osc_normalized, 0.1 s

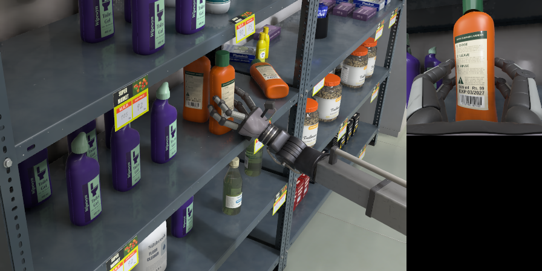R 592 -804 900, 69 -57 45, -64 -77 0, 65, tips 19 -40 146, 18 41 146, -18 35 146, -18 -36 146. Camera 993 612 1617, -21 -84 -49, -97 23 3

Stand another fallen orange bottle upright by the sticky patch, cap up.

[-0.001, 0.000, -0.008, 0.000, 0.000, 0.000, 0.20, 0.000, -0.103, 0.029, 0.000, 0.147, 0.055, 0.000, 0.131, 0.057, 0.000, -0.128, 0.050]
